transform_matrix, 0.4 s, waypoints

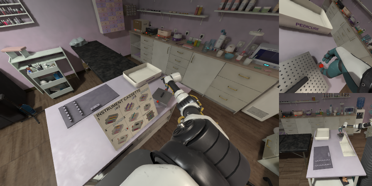R 415 -727 81, 0 0 -100, 70 -71 0, 23, tips 15 28 124, 23 65 125, 6 66 125, -10 41 64, -21 39 59. Base. Head -40 45. Camera 53 -59 713, 54 -45 -71, -64 -77 0
matrix: 0.715 0.699 0.003 0.415 0.699 -0.715 0.000 -0.727 0.002 0.002 -1.000 0.081; gripper: 0.023; thumb: 0.015 0.028 0.124; index: 0.023 0.065 0.125; middle: 0.006 0.066 0.125; ring: -0.010 0.041 0.064; little: -0.021 0.039 0.059
base: 0.000 0.000 0.000
head: -0.700 0.787

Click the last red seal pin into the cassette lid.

matrix: 0.714 0.700 0.003 0.416 0.700 -0.714 0.001 -0.727 0.003 0.001 -1.000 0.090; gripper: 0.025; thumb: 0.015 0.025 0.124; index: 0.023 0.068 0.125; middle: 0.006 0.069 0.125; ring: -0.010 0.040 0.066; little: -0.021 0.039 0.060
